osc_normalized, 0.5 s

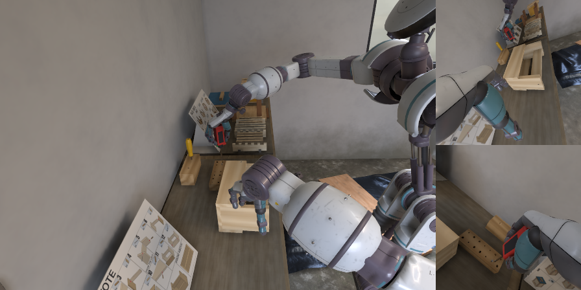R 730 -281 1026, 1 -1 -100, 99 15 1, 35, tips 7 28 151, 30 79 154, 7 88 155. L 568 296 1083, 0 0 -100, -53 85 0, 115, tips 21 10 153, 30 -125 154, 6 -125 155. Base. Camera 536 945 1704, 14 -86 -49, -99 -11 -9

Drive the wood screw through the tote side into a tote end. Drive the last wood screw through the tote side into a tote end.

[0.004, 0.004, -0.017, 0.055, 0.007, 0.000, 0.67, 0.000, 0.000, 0.000, 0.000, 0.000, 0.000, 0.000, 0.000, 0.000, 0.000, 0.000, 0.000, 0.000, 0.000, 0.000, -0.93, 0.000, 0.000, 0.000, 0.000, 0.000, 0.000, 0.000, 0.000, 0.000, 0.000, 0.000, 0.000]
